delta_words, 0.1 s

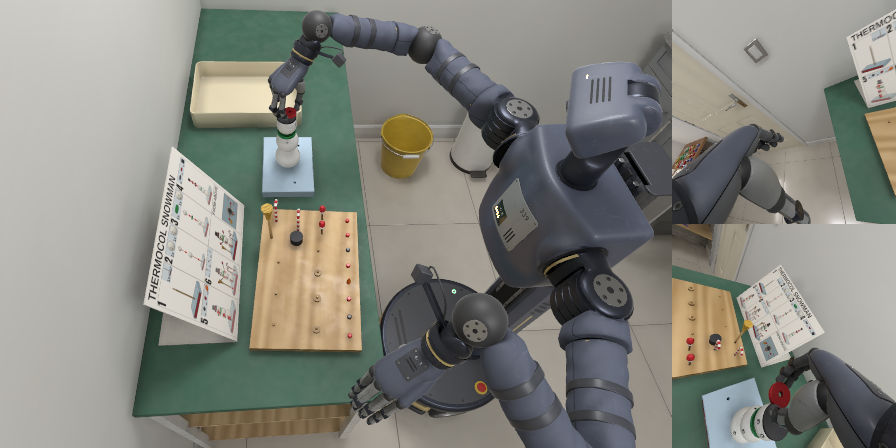R -65 807 875, 0 100 0, -72 0 -69, 30, tips 16 23 124, 24 67 126, 7 68 125, -10 43 56, -22 41 51. L 139 740 170, 0 100 0, 88 0 48, 96, tips 15 12 123, 21 -106 124, 4 -106 125, -13 -107 122, -28 -104 102. Base. Camera 1090, 6 84 54, 100 -7 0

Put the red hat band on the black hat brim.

R left 9 down 3 away 32 tipaway 0 close 15t502510498i499494499m500496499r500499500l500500500 L right 0
